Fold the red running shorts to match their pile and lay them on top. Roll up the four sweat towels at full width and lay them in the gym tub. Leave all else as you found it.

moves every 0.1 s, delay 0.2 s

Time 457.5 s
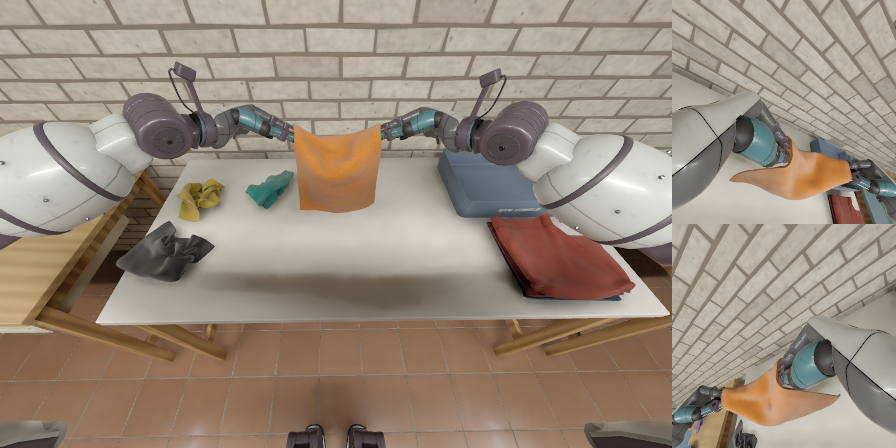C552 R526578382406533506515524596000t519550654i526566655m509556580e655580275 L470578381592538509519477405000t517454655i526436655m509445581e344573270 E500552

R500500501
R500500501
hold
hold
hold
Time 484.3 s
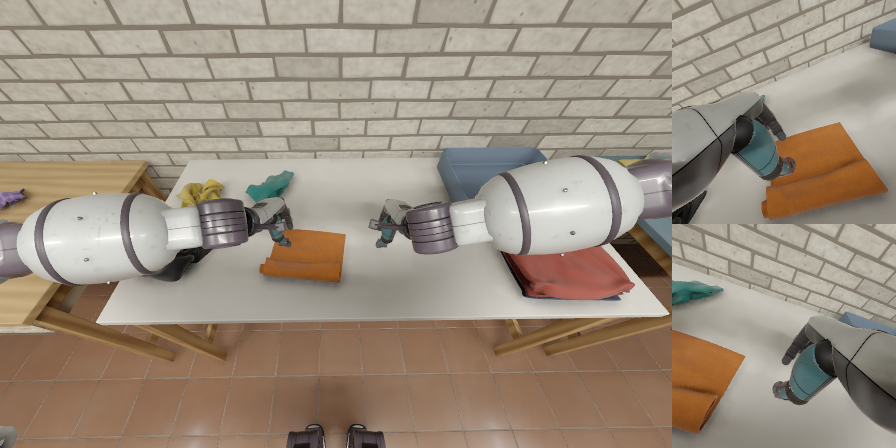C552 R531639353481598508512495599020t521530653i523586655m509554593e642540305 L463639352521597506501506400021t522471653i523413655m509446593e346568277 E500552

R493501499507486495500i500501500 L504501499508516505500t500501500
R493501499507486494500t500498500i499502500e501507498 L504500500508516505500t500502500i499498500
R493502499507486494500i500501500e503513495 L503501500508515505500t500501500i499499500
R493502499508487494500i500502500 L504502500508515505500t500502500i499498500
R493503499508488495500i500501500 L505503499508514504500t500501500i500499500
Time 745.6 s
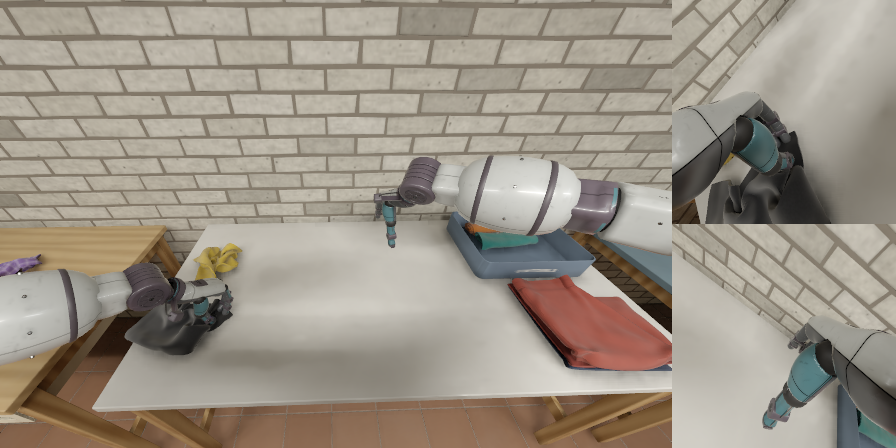C538 R537619403500600500484500599085t521486652i522630653m509554593e634551309 L405669355496600493452491413019t521462653i530422654m506422654e335561254 E500538

L499503499t503475490i499516494m500508496
Lt502480492
L500502500i500510496m501506498
L500503501i500511496
Lt502487494i500511496
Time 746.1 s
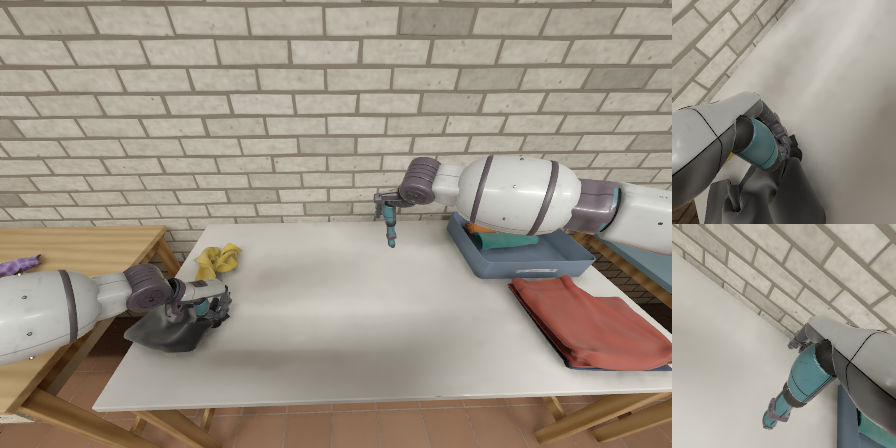C538 R537619403500600500484500599085t521486652i522630653m509554593e635551309 L405670354495600492452491413000t522444648i529432651m506428652e335562254 E500538

Lt501490496i499509497m500504499
Lt502484493i499513495m500506498
Lt503483493i499514495
Lt503482492m500506498
L499503500i500515494m500506498
Lt503481492m500507498
hold
Li500515494
Lt503480491i500516494m501507497
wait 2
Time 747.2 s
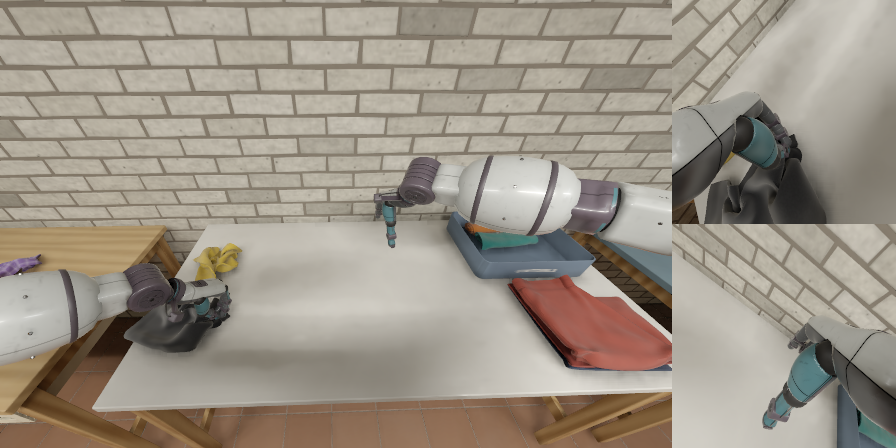C538 R537619403500600500484500599085t521486652i522630653m509554593e634551309 L405670354496600493452491413000t522444649i530432653m506431653e335562254 E500538

R502496500500501505500t500501500i499499500 L500501499t503479491i498516493
R504492499500501511500t500504501i500496501m500500499 L500497499
R506490498501501513500t500501500i500499500 L501492499500500499500m500508497
R506490498501502513500t500503501i500497501 L501486500501500499500t503479490i498517492
R505489498501502513500 L501482500
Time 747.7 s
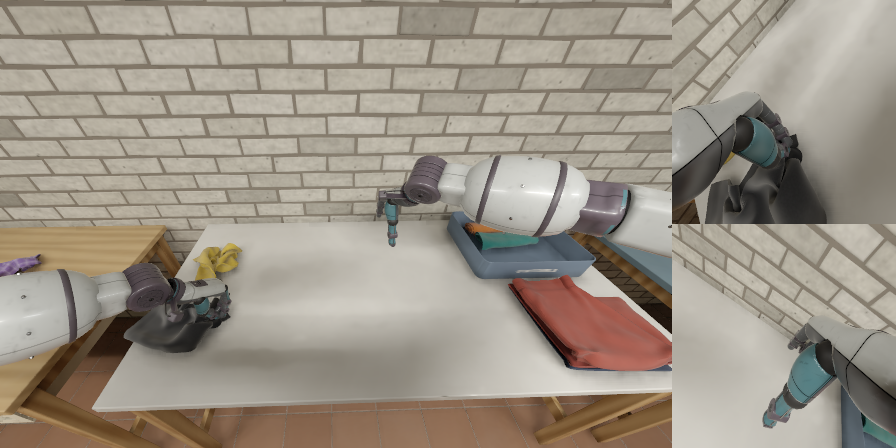C538 R538618402493600500485499599083t521488652i521628653m509554593e638552306 L405669354496600492452491413000t522443650i531432653m506431653e335561253 E500538

R505489497501502514500t500505501i500496501 L502479499501501499500m500508496
R505490497501502514500 L503476500502501499500i500518492
R506489497501503513500t500502500i500497500 L504472501502500499500t505479490
R506489496502503513500t500503500i500497500e513501483 L505469500501499499500
R506489496502503513500t500506501i500493501 L504470500501499498500m501503499
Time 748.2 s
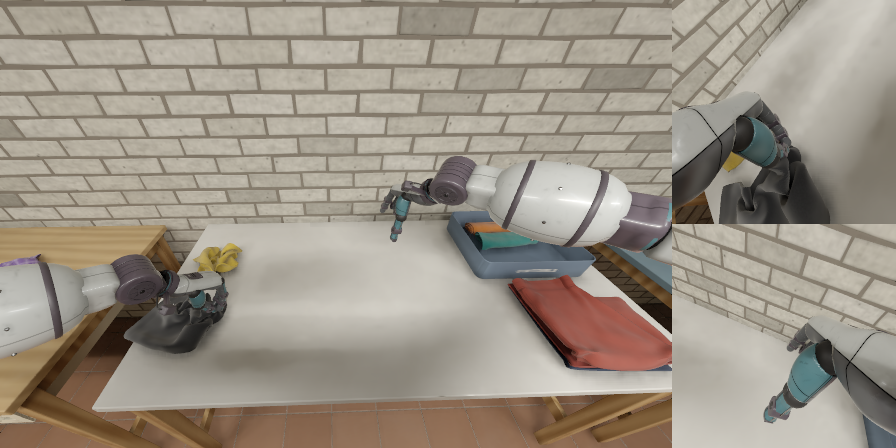C538 R539612401469595502489494599075t522493653i522623654m509554592e646555297 L406659354497600495451494413000t520442649i530432653m506437651e334558249 E500538

R506487496503503513500t500501500i500498500 L505470501
R504489497503502511500t500502500i500498500 L505476501500499499500t500508504i498499501m500497503
R502496498t500506501i500493501 L503488500t500506504i498501501m500499503
R500500500t500498500i499500500 Li498502501
Rt500500499i500501499 Lt500502501i499505500m500501501
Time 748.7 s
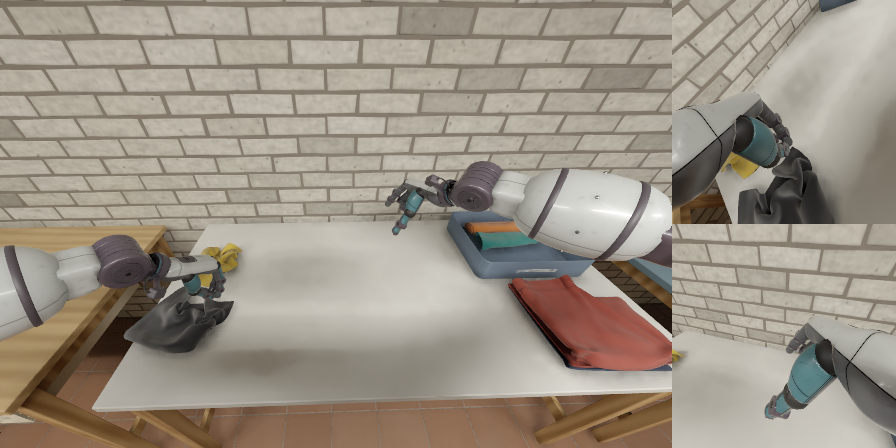C538 R541605400449585508496489599069t522497654i522618655m509554592e652556288 L409643355499600497452497412000t522443650i531432654m506436652e332554246 E500538

Rt500505500i500494500m500500499 Lt501491497i500507498m500503499
Rt500520501i501480501m500500496 Lt501492498
Rt500499500i500502500m500500501 Lt501498500i500501499m500501500
Rt500494499 Lt501499500
hold
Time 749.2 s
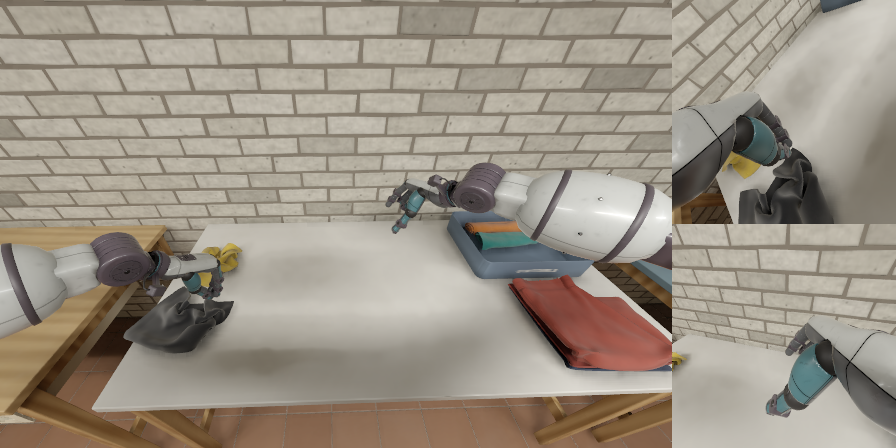C538 R541604400448585508496489599055t522505654i522607655m509554591e653556287 L409642354500600497452497412000t521447653i530433655m506436654e332554245 E500538

hold
hold
hold
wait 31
L499501503500499500500
L498502507500497500500
